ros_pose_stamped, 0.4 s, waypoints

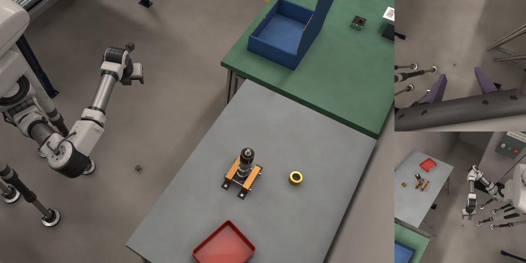R 499 303 835, -10 34 -94, 91 41 5, 62. Base. Camera 1117 -409 1932, -23 47 -85, 90 43 0
pose: {position: {x: 0.4991, y: 0.3030, z: 0.8347}, orientation: {x: -0.531, y: -0.829, z: -0.117, w: 0.134}}
gripper: {position: 0.0620}
base: {forward: 0.0000, left: 0.0000, turn_left: 0.000}

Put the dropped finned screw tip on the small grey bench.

pose: {position: {x: 0.4993, y: 0.3026, z: 0.7372}, orientation: {x: -0.531, y: -0.829, z: -0.117, w: 0.134}}
base: {forward: 0.0001, left: 0.0000, turn_left: 0.000}
